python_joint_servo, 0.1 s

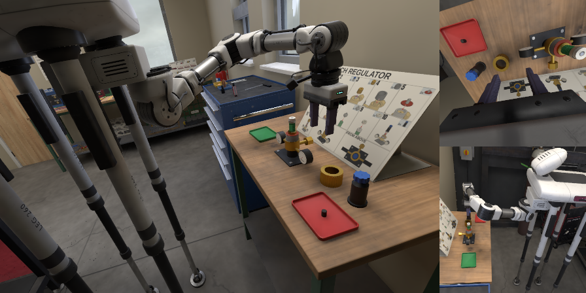R joints -35 108 86 109 -108 -89 -73, 672 -164 1020, 0 1 -100, 1 100 1, 55. Torso joints 654. Base. Camera 309 -633 1282, 12 88 -46, 96 -22 -17
arm.servo_j([-0.618, 1.879, 1.503, 1.899, -1.885, -1.545, -1.278])
arm.gripper.move(0.055)
torso.move(0.654)
base.move(0.000, 0.000, 0.000)

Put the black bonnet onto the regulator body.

arm.servo_j([-0.477, 1.862, 1.546, 1.823, -1.858, -1.527, -1.334])
